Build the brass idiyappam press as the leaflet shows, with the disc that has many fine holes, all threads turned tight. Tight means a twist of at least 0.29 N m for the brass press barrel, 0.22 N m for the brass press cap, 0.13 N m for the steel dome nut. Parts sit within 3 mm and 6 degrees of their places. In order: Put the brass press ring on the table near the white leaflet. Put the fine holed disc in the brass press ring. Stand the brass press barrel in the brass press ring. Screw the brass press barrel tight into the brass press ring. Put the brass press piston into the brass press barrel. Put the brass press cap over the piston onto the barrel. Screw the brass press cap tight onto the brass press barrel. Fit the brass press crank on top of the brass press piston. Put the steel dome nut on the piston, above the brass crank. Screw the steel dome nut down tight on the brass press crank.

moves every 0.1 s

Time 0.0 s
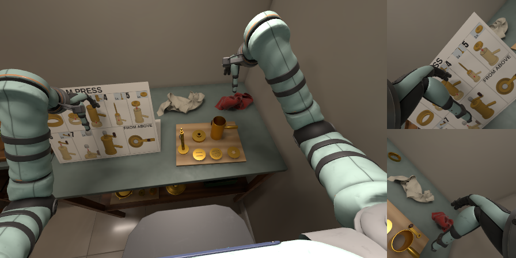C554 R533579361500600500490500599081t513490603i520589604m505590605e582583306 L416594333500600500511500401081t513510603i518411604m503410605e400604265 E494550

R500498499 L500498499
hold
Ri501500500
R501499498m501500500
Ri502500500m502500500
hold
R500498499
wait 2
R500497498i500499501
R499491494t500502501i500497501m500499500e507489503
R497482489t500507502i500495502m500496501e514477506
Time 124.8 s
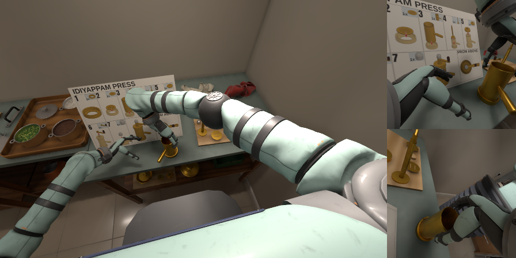C556 R473637330499600499583501445064t513501604i520578605m505578605e515571313 L439646325576564508511500401081t513507604i520414605m505414605e394609227 E487554

R502498500501447500500e504495504
R502498499501447500500
R501499499500447500500
R501499499500453500500
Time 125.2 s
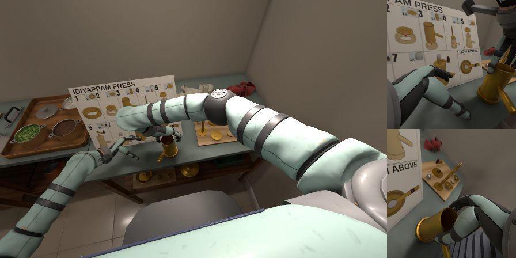C556 R473638330499600499597501524064t513501604i520578605m505578605e520571315 L439647325576564508511500401081t513507604i520414605m505414605e394610227 E487554

R501499499500463500500
R501499499500477500500
R501499499500490500500
hold
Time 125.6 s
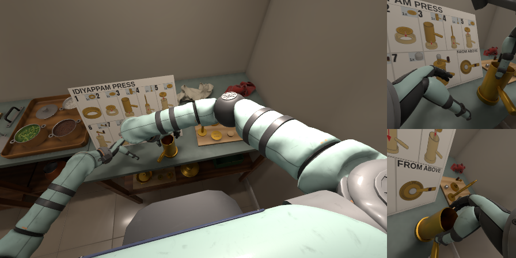C556 R473637330500600499581501559064t513501604i520578605m505578605e525575317 L439647325576564508511500401081t513507604i520414605m505414605e393610227 E487554

R501498499
hold
Rt499507500i499494500m500495500
hold
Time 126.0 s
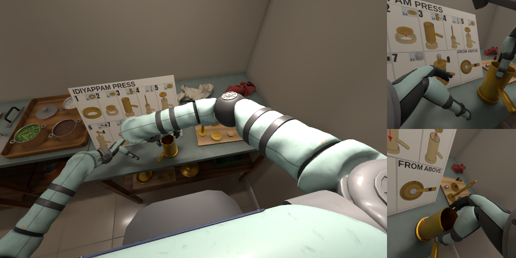C556 R473637330500600499581501559062t513502604i520576605m505577605e526575317 L439647325576564508511500401081t513507604i520414605m505414605e393610227 E487554

Rt500507500i500494500m500495500
Rt500501500i500494500m500495500
Ri500495500m500495500
Ri500499500m500495500
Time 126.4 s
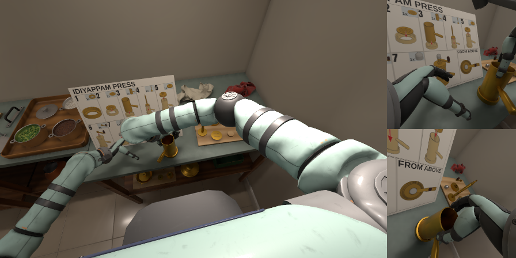C556 R473637330500600499581501559053t513505604i520570605m505570605e526575317 L439647325576564508511500401081t513507604i520414605m505414605e393610228 E487554

Rt500503500m500500501
Rt500511500i500496500m500498500
Rt501518499i499492500m500494499
Rt501522498i499490499m500491498
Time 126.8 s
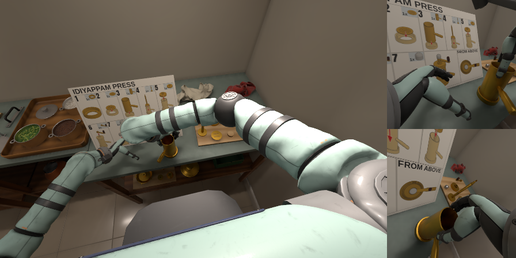C556 R473637330500600499581501559051t512506604i520569605m505570605e526575317 L439647325576564508511500401081t513507604i520414605m505414605e393610227 E487554

R502500500i499490499
R502503500t502521498i499489499m500490498
R502503499500507500500
R502502499500519500500
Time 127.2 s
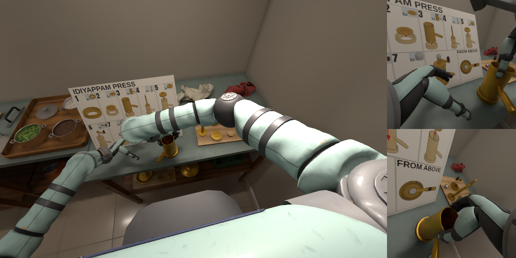C556 R473638331500600499583501555050t512507604i520569605m506569605e525575317 L439647326576564508511500401081t513507604i520414605m505414605e393610228 E487554

R501503500500532500500
R501503500500544500500
R502502499500552500500
R502502499500554500500
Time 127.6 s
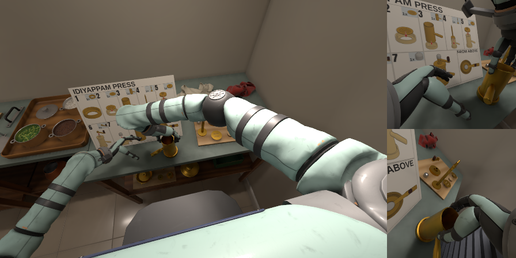C556 R473638331499600499600501497050t511507604i520568605m506569605e516570314 L439647326576564508511500401081t513507604i520414605m505414605e393610228 E487554

R501502499500554500500
R501502499500554500500
R501502499500554500500
R501502500500554500500t504521498
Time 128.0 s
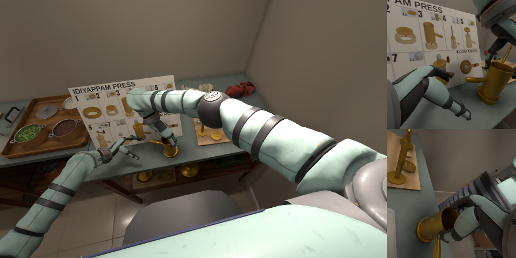C556 R473638331499600500566501425050t511507604i520569605m506570605e515570313 L439647326576564508511500401081t513507604i520414605m505414605e393610228 E487554

R501502500500554500500
R501502500500554500500
R502502501500554501500
R502502501500554501500
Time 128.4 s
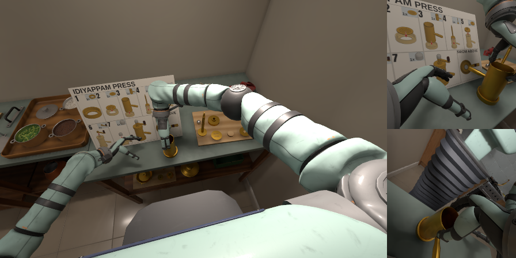C556 R473638330500600501490501400050t513508605i520570605m506570605e533572322 L439647326576564508511500401081t513507604i520414605m505414605e393610228 E487554

R502502501500554500500
R503503501500554500500
R503503501500554501500
R503503501500554501500
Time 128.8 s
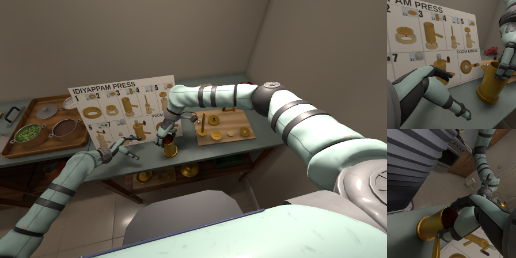C556 R473638331501600501420502439049t513508605i520570605m505570605e555573325 L439647326576564508511500401081t513507604i520414605m505414605e393610228 E487554

R503503501500551500500
R503503500500545500500
R503503498500542501500e514503498
R503503498500544501500
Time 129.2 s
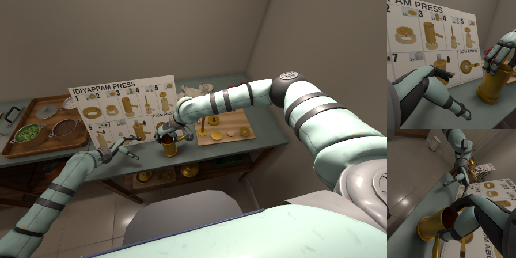C556 R473638331502600501400502506049t513508605i520570605m505570605e564568326 L439647326576564508511500401081t513507604i520414605m505414605e393610228 E487554

R503503499500549500500
R503502499500552500500
R503502499501554500500
R502502499501554500500
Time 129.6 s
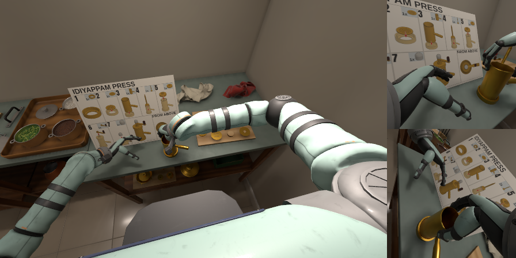C556 R473638331501600499433501574049t513508605i521570605m505571605e562583320 L439646325576564508511500401081t513507604i520414605m505414605e393610228 E487554

R501502499501554500500
R501502498501554500500
R501502498501553500500
R501502498500546499500
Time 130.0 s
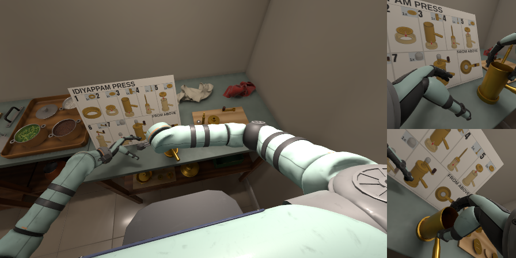C556 R473638331500600499508501600049t513508605i521570605m505570605e546599308 L439646326576564508511500401081t513507604i520414605m505414605e393610228 E487554

R501502498500535499500
R501502498501520499500
R501502497501508500500
hold
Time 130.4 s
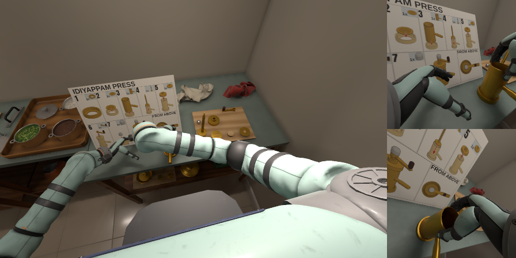C556 R473638331500600499541501591049t513508605i520570605m505571605e537606298 L439646326576564508511500401081t513507604i520414605m505414605e393610228 E487554

R501502498500500500500
Rt502517498i498489499m500490499
Rt501507500i499496500m500496500
Rt500499500i500501500m500501500
Rt500499500m500501500
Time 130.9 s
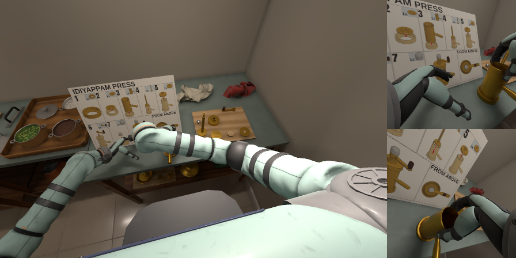C556 R473638331500600500541500591051t513507605i520571605m505572605e537606298 L439646326576564508511500401081t513507604i520414605m505414605e393610228 E487554

Rt500498500i500501500m500501500
Rt500498500i500502500m500502500
Rt500496500i500505500m500504500
Rt500495500i500506500m500506500
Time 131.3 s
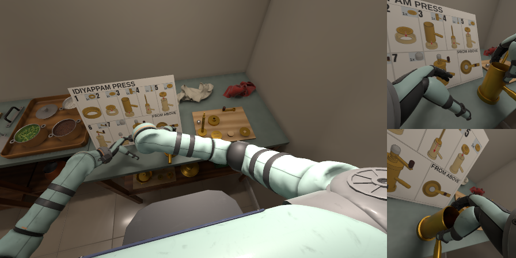C556 R473639330500600499541501591057t513505605i521574605m505575605e537606298 L439646325576564508511500401081t513507604i520414605m505414605e393610227 E487554

Ri500504500m500503500
hold
R502498499500499500500
R501498500500490500500
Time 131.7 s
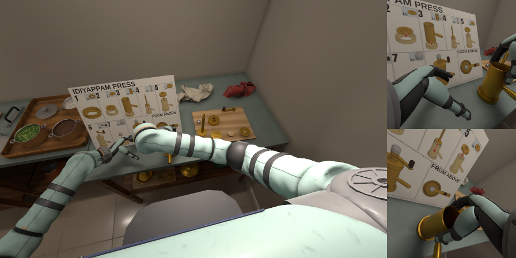C556 R473639330500600499540501592064t513501605i521578605m505578605e537606298 L439646326576564508511500401081t513507604i520414605m505414605e393610228 E487554

R501498500500478500500i499500500e522482528
R502497500500464500500
R502498500499453500500
R502497500499448501500
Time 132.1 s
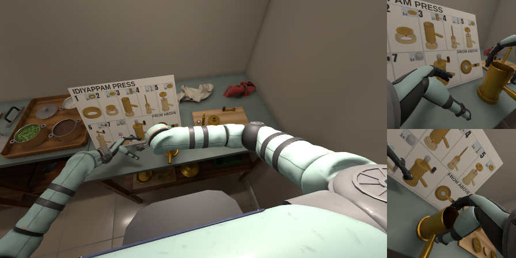C556 R473639330501600500490500599064t513501605i520578605m505578605e550596312 L439646326576564508511500401081t513507604i520414605m505414605e393610228 E487554

R501496499499447501500e539463526
R501497499499446500500e533463521
R501497499499446500500
R501497499499447501500
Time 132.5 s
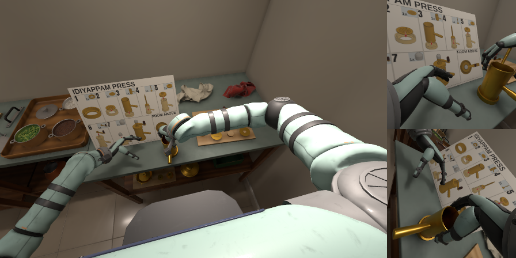C556 R473639330502600500420502561064t513501605i520578605m505578605e564580321 L439646325576564508511500401081t513507604i520414605m505414605e393610227 E487554

R501497500499448501500
R501497500499452501500e489452517
R501496502499457501500e484469511
R500496503500459500500e489503500
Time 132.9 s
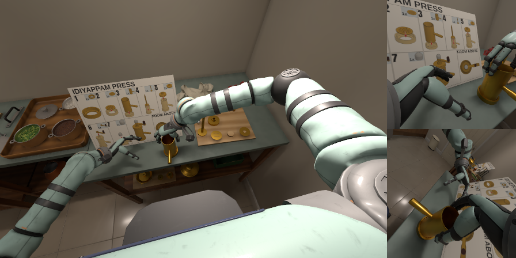C556 R474638330502600501400502492064t513501605i520578605m505578605e562564327 L439646325576564508511500401081t513507604i520414605m505414605e393609227 E487554

R499497500500454501500e484522495
R500498498499448501500
R500498498499447501500
R500498498499447500500
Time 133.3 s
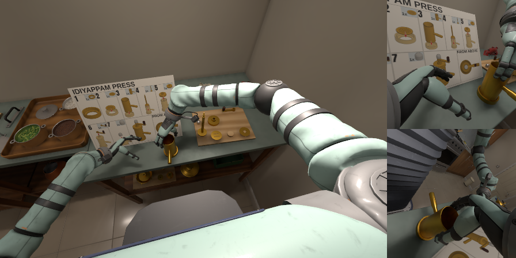C556 R473638331500600501433501426064t513501605i520578605m505578605e551572325 L439647325576564508511500401081t513507604i520414605m505414605e393610227 E487554

R500498498500446500500
R500498499501446500500
R501498499501447499500
R501498499501447499500
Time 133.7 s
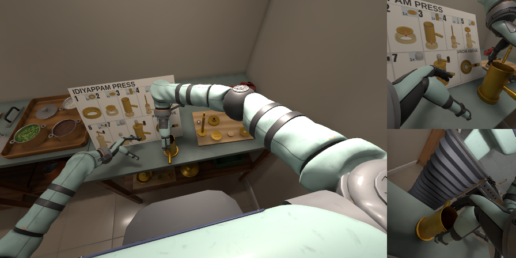C556 R474638330498600500508500400064t513501605i520578605m505578605e529572319 L439647325576564508511500401081t513507604i520414605m505414605e393610227 E487554

R501498499501447499500
R502498499502447499500
R502498499502446499500
R501498500502446500500e491496496
